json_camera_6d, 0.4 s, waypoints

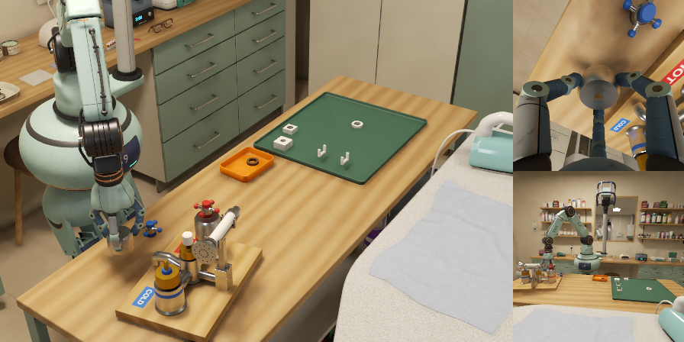R -304 144 1501, 3 84 54, 91 20 -37, 52, tips 0 -34 147, 30 17 146, -29 17 146. Base. Camera 996, -2 -84 -54
{"arm": {"position": [-0.304, 0.144, 1.501], "rotation": [0.418, -0.496, 0.761, 0.908, 0.205, -0.365], "gripper": 0.052, "thumb": [0.000, -0.034, 0.147], "index": [0.030, 0.017, 0.146], "middle": [-0.029, 0.017, 0.146]}, "base": [0.000, 0.000, 0.000]}

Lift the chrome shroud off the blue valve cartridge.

{"arm": {"position": [-0.304, 0.179, 1.524], "rotation": [0.419, -0.497, 0.760, 0.908, 0.207, -0.364], "gripper": 0.037, "thumb": [0.000, -0.020, 0.143], "index": [0.013, 0.007, 0.140], "middle": [-0.013, 0.008, 0.140]}, "base": [0.000, 0.000, 0.000]}
